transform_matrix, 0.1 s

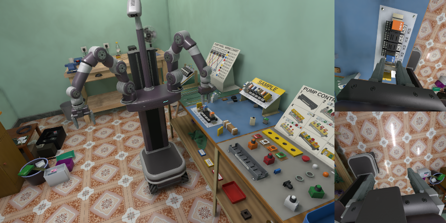R 241 -497 141, 0 0 -100, 0 -100 0, 94. L 297 328 113, 0 0 -100, -1 -100 0, 32. Base. Camera 1386 -256 776, -83 22 -51, 31 94 -10
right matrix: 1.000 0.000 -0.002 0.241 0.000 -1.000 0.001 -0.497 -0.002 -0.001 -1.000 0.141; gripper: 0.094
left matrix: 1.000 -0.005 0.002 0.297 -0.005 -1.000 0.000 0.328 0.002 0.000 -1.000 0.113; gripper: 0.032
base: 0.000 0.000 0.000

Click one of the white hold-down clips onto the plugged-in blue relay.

right matrix: 1.000 0.000 -0.001 0.240 0.000 -1.000 0.001 -0.497 -0.001 -0.001 -1.000 0.141
left matrix: 1.000 -0.005 0.004 0.297 -0.005 -1.000 0.001 0.328 0.004 -0.001 -1.000 0.111; gripper: 0.000
